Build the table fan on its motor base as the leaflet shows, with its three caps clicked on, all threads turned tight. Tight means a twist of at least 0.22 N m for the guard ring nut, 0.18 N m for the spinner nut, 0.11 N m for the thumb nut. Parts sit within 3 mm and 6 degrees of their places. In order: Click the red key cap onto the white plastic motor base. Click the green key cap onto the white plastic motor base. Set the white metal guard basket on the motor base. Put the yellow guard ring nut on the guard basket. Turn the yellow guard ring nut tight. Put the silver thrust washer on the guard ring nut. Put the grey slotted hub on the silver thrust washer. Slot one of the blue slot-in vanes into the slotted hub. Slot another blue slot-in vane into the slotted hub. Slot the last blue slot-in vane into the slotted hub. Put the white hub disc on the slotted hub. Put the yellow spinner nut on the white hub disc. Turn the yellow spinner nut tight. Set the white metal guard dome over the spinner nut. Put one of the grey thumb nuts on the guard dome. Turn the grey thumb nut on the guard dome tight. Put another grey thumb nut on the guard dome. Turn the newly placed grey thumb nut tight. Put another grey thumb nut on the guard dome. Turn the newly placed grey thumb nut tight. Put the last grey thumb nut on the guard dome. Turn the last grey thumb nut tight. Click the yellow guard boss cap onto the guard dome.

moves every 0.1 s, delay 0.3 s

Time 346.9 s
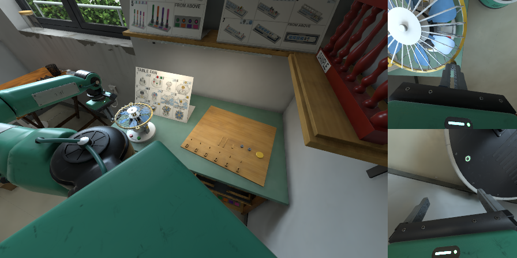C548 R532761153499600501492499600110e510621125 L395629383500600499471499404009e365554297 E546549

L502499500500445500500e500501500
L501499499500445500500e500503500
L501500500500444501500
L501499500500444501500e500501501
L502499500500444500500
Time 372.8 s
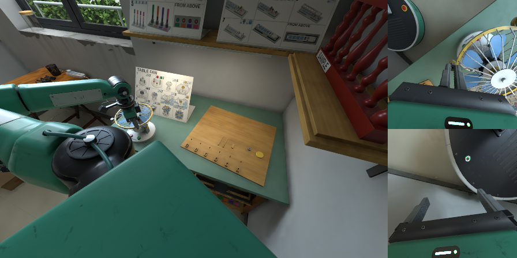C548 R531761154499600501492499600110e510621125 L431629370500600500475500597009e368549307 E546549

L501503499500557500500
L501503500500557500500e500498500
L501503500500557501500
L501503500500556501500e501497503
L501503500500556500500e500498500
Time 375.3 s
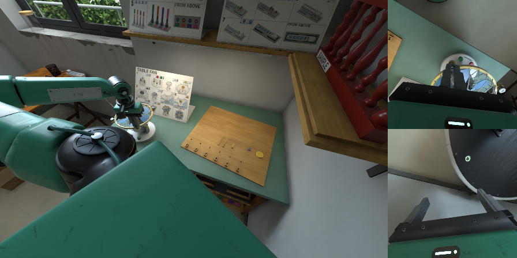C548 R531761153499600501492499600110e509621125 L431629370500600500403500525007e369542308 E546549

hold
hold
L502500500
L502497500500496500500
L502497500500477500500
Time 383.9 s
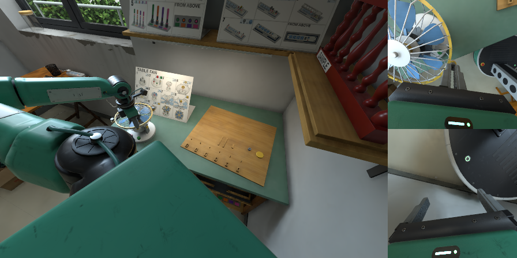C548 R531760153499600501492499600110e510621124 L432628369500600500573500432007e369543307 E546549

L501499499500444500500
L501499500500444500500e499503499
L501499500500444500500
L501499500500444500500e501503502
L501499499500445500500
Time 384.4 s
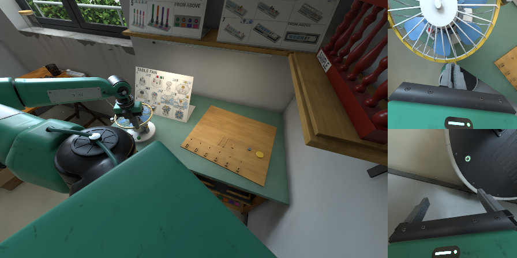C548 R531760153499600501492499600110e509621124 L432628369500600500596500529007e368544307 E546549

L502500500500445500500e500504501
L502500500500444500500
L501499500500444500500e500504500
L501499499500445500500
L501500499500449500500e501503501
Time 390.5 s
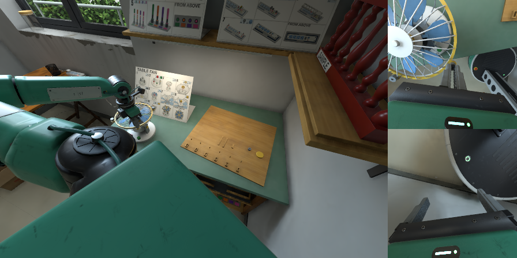C548 R531760153499600501492499600110e510621124 L432628369500600500586500448007e369542308 E546549

L501499500500444500500e501503502
L501500500500444500500
L501500500500445500500e499503499
L501499499500445500500
L501499499500444500500e500503500
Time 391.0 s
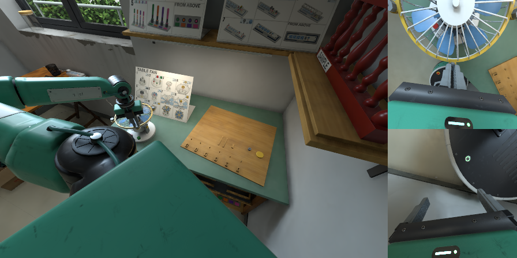C548 R532761153499600501492499600110e510621124 L432628369500600500587500549007e369543308 E546549

L501499499500444500500
L501499500500445500500e499503499
L501499500500445500500
L501500500500448500500e499504499
L501503500499467500500
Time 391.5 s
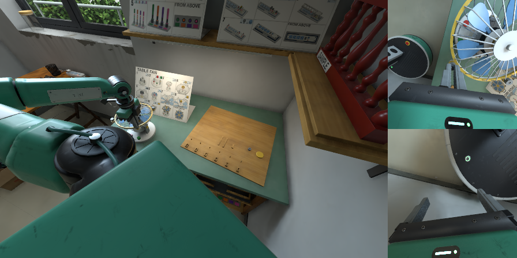C548 R531761153499600501492499600110e510621124 L432628369500600500503500600007e368544307 E546549

L501505500499492500500
L502503500500521500500
L502503500500544500500e500498501
L501503500500555500500
L501503500500556500500e501499502
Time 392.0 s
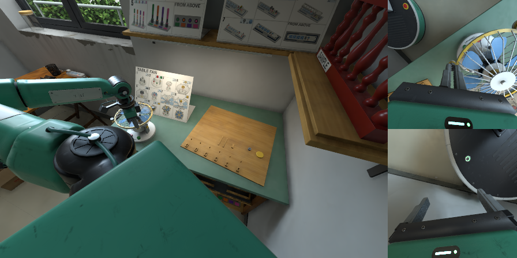C548 R531760153499600501492499600110e509620125 L431629370500600500466500594007e368544308 E546549

L501503500500557501500
L501503500500557501500e500499501
L501503500500556500500
L501503500500557500500e500499500
L501503500500557500500
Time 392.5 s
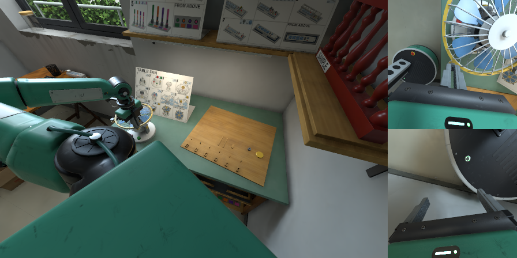C548 R531761154499600501492499600110e509621125 L431629370500600500562500578007e369543309 E546549

L501503500500556500500e500498500
L501503500500556501500
L501503500500557501500e500499501
L501503500500557500500
L501503500500557500500e500499500
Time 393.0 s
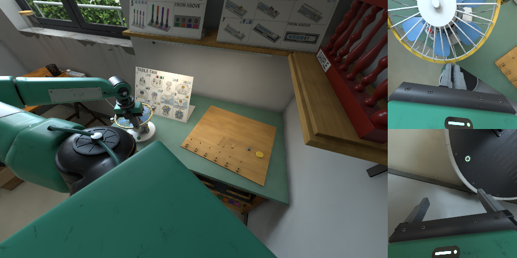C548 R531760154499600501492499600110e509620125 L432629370500600501599500487007e369542309 E546549

L501503500500557500500
L501503500500556500500e502499503
L501503501500556501500
L501503501500556501500e501499503
L501503500500556500500
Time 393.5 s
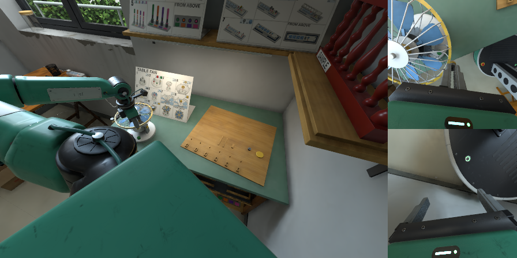C548 R531761153499600501492499600110e509621125 L432629369501600500539500408007e369541309 E546549

L501503500500557500500e500500500
L500503501500557500500
L500502502500553500500e501500502
L500499502500533500500
L500496501500512500516
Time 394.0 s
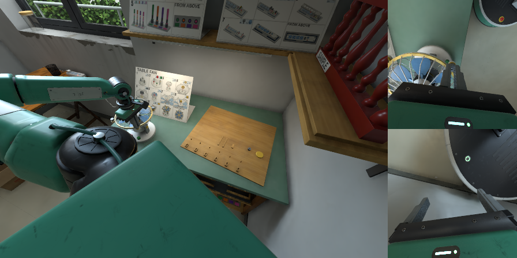C548 R531761154499600501492499600110e509621125 L432629369501600500440500420008e369540309 E546549

L501495500
hold
hold
hold
hold
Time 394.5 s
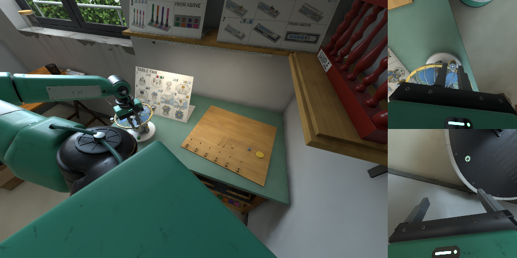C548 R531760153499600501492499600110e509620124 L432628369501600500420500440023e370539308 E546549

hold
hold
L503500500
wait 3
L501500497500505500500
L502502495500508500500
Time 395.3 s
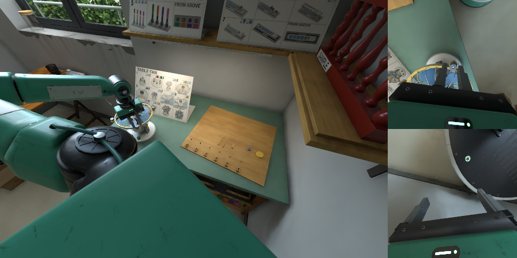C548 R531760153499600501492499600110e509620124 L432628369501600500420500440023e370540309 E546549

L502504496500506500500
L501505498
L501504500
L501501500
hold
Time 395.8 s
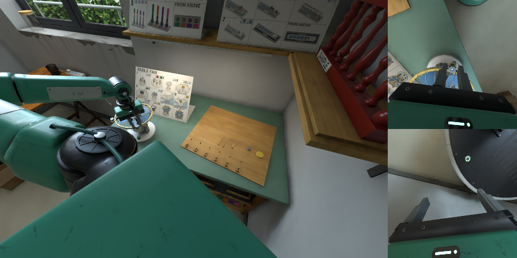C548 R531760153499600501492499600110e509621124 L432629368501600500415501447023e370539309 E546549

L501499500501500500477
L501499500
hold
hold
hold
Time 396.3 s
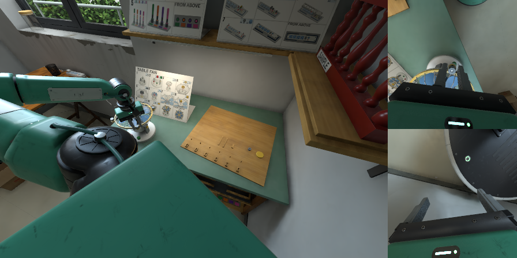C548 R531760153499600501492499600110e509621124 L432630368501600500415501447016e370539309 E546549

hold
L501500499500506501500
L501500499500512501500
L500500499500515500500e500502499
L500500499500515500500
L500500499500515500500
L500500500500515500500
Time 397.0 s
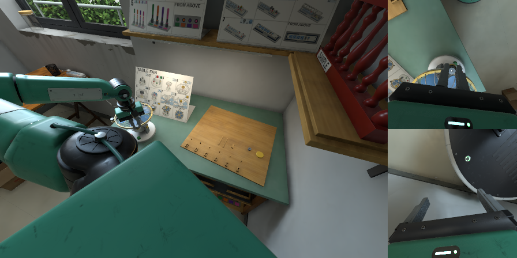C548 R531760153499600501492499600110e509621124 L432630368501600500410501457015e370539309 E546549

L501500500500515500500
L501500500500514500500
L501500500500509500500
hold
hold
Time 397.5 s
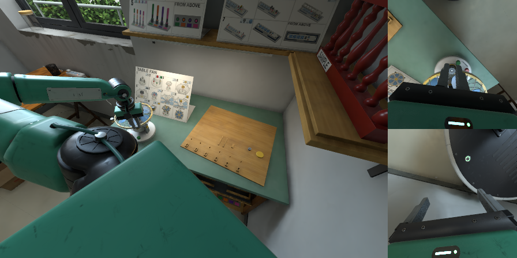C548 R531760153499600501492499600110e509620124 L432630368501600500402501482015e370538309 E546549

hold
L501499500500501501510
L501499500500501501507
L501498499
L502490499e498502496
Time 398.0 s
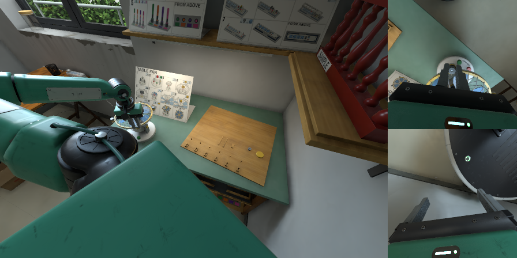C548 R531760153499600501492499600110e509620124 L432630368501600500401501488025e370538309 E546549

L504482499500498500500e498502495
L517480499500492500500e501504505
L533483498500484500500
L549496498500476500500
L559509497500471500500
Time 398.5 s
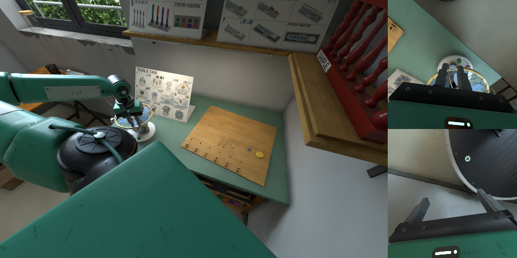C548 R532761153499600501492499600110e510621125 L435625368500600500401500483022e370539309 E546549

L563515497500470500500
L564515497500469500500
L563514497500469500500
L564514496500468500500
L564515496500468499500
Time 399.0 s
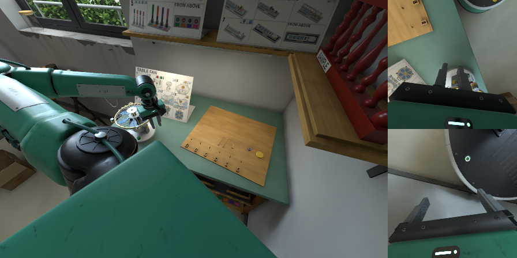C548 R531761153499600501492499600110e509621124 L465628366500600500423500437022e381548335 E546549

L563515496500469499503
L562514496500469500500
L563514496500469500500
L563514496501468500500e561522532
L563514495501468500500e562522526
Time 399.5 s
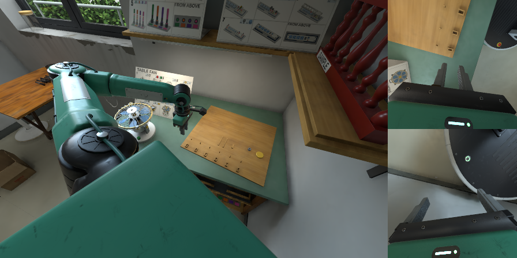C548 R531761153499600501492499600110e509621124 L498636364500600499470499404025e407563361 E546549

L563513496501469500500e562523520
L563515495500469499500e562523514
L562515496501469499500e562521509
L561514496501469500500e560519505
L562514496500469500500
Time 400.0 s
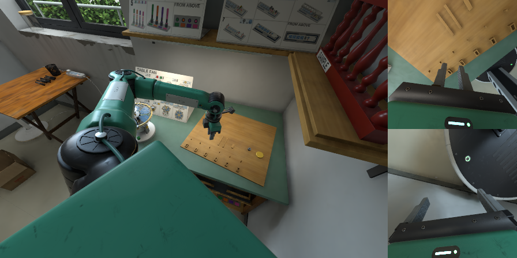C548 R531761153499600501492499600110e509621124 L532645362499600499529499404025e441575374 E546549

L562514496500469499500
L562514496501469499500
L559514496501470499500
L550515497501474500500
L538515498501479500500
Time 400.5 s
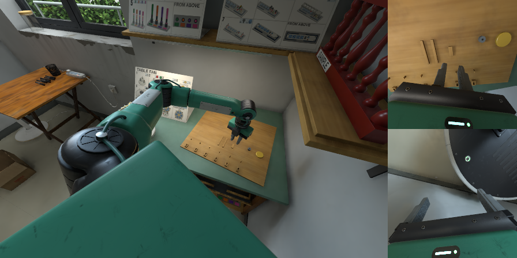C548 R531760153498600501492499600110e509621124 L566653360499600499577500436025e475586373 E546549

L522515499501487499500
L508515500
L501509501
hold
hold
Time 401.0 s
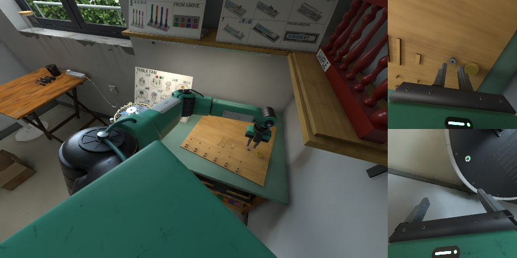C548 R531761153498600501492499600110e508621124 L584661359500600500593500463025e492592367 E546549

hold
hold
hold
L498499500
L497499500
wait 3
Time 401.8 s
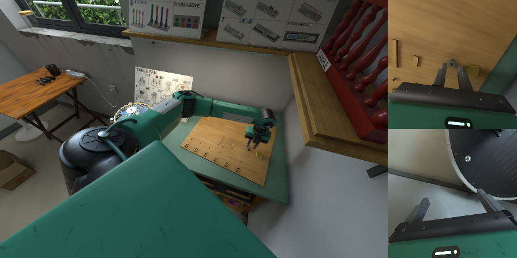C548 R531761153498600501492499600110e509621124 L584662359500600500593500463025e491592367 E546549

L500502499500494500500
L500505499500487500500
L500507499500484500500
L500508499500484500500
L500509499500489500500
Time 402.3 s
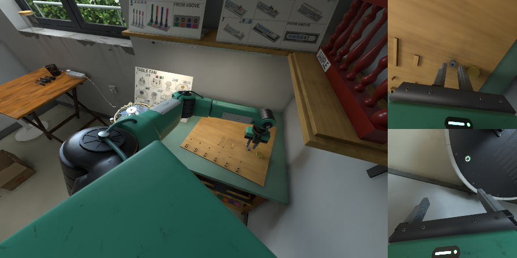C548 R531761153498600501492499600110e509621124 L584663359500600500596500471025e492593367 E546549

L499509500
L499506500
hold
hold
L499499499500500500475
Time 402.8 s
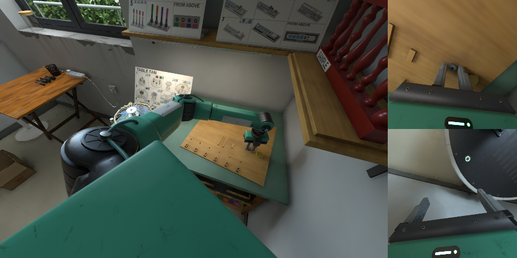C548 R531761153498600501492499600110e509621124 L584668359500600500599500487025e492596366 E546549

hold
hold
hold
hold
hold
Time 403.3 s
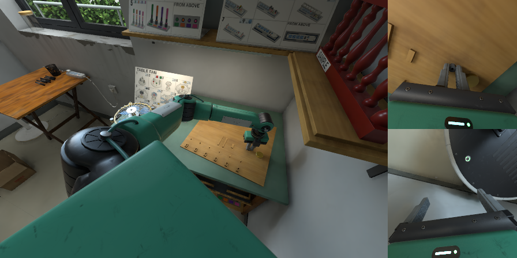C548 R531761153498600501492499600110e509621124 L584668359500600499599500487015e492596366 E546549

L499491500
L497482500
L488473503500499500500
L476469507500497500500
L460473514500495500500
L448480518500494500500
L442484519500493500500
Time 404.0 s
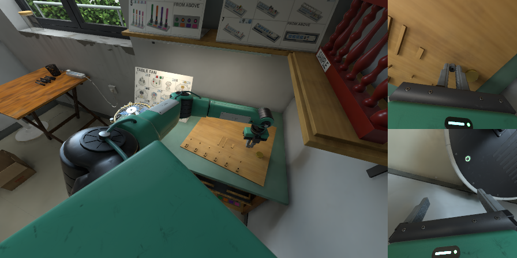C548 R531761153498600501492499600110e508621124 L578658361500600500599500489015e486592369 E546549

L442484518500493500500e443483508
L442483518499493501500
L442483519499493501500
L442484519500493501500
L443484519500493500500
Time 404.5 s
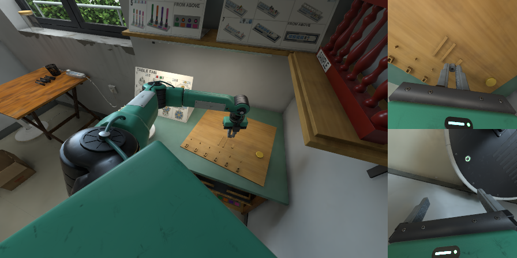C548 R531761153499600501492499600110e509621124 L549649371501600500600499501015e456584374 E546549

L443483518500493500500
L442484518500493501500
L442484518500493501500
L443483518500492500500
L443483519500492500500
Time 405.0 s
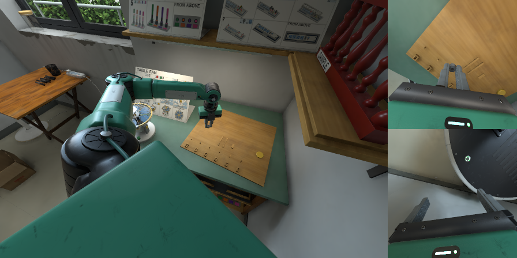C548 R531761153499600501492499600110e509621124 L518640382500600500599500515015e426574370 E546549

L443483518500493500500
L443483518500493500500
L442483519500493501500
L443483519500493501500
L443483518500493500500
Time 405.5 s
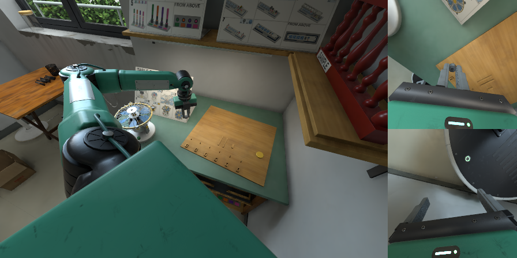C548 R531761153499600501492499600110e509621124 L487632393501600500596499529015e402560357 E546549

L443483518500492500500e474483473
L444484518500492501500
L443486519500493501500
L442488519500494501500
L442491519501493500500
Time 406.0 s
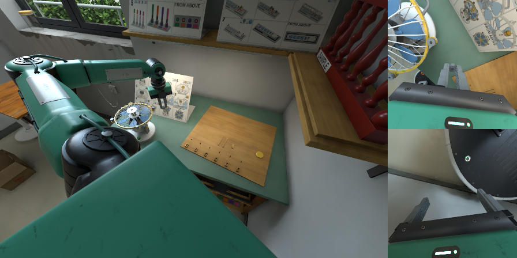C548 R531761153499600501492499600110e510621124 L456623403501600500591500542015e387549343 E546549

L443494519501492500500
L443497519500492500500e493497489
L445499519500493501500e495500492
L455504515500494501500
L467509511501496501500
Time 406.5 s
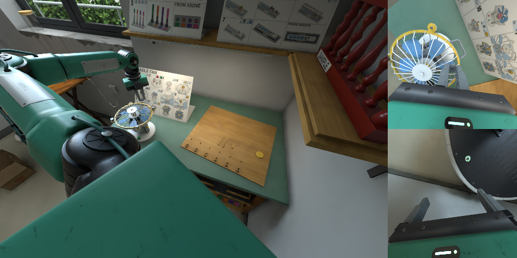C548 R531761153499600501492499600110e510621124 L424620414501600500584500554015e381544334 E546549

L482513506
L493513502
L499508500
hold
hold
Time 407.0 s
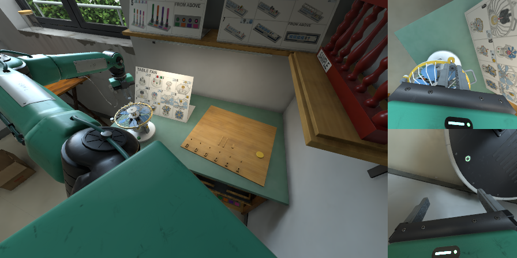C548 R532760153499600501492499600110e510621124 L408625420500600500581500559015e381544334 E546549

hold
hold
hold
L503499499
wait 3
L500500499
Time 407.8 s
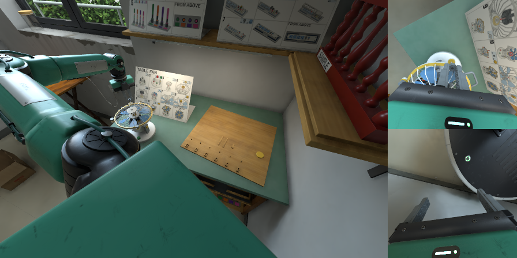C548 R532760153499600501492499600110e510621124 L409626420500600500581500559015e381544334 E546549

L499501498
L499503498
L500504499
L500504499
L501504499
L501505499
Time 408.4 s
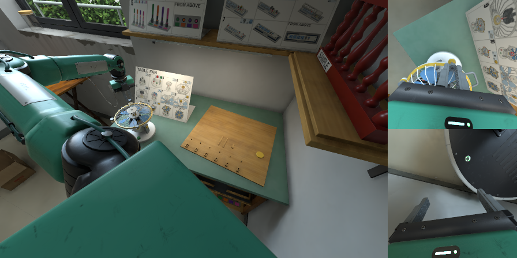C548 R532760153499600501492499600110e510621124 L408627419500600500581500559015e381544334 E546549

L501504499
L501502499
L501499499
hold
hold
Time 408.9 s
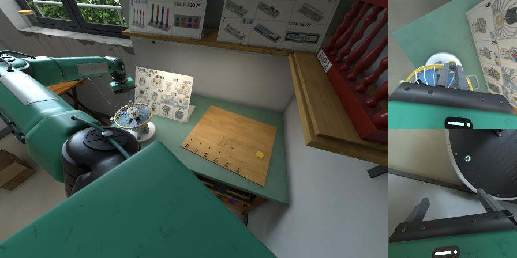C548 R531760153499600501492499600110e510621124 L408629419500600501581500559015e381544334 E546549

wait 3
L502499499499500500510
L502499499499500500507
hold
hold
L500497499
L500494499
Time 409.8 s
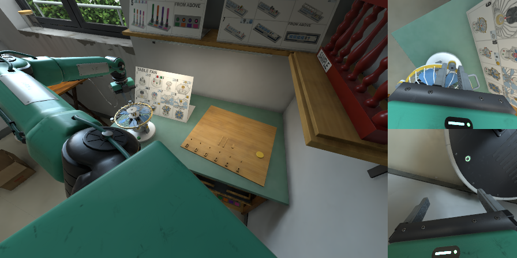C548 R532760153499600501492499600110e510621124 L408629419500600500581500559022e382544335 E546549

L501492499
L501494500
L501497500500499500487
hold
L501500500500499500500
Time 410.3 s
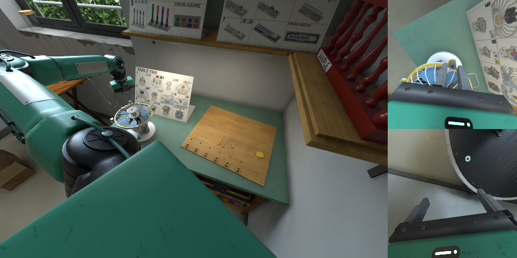C548 R532760153499600501492499600110e510621124 L408627419500600500581500559022e381544334 E546549

hold
L500501499
L500505499
L501506499500511500500
L501503499500534500500
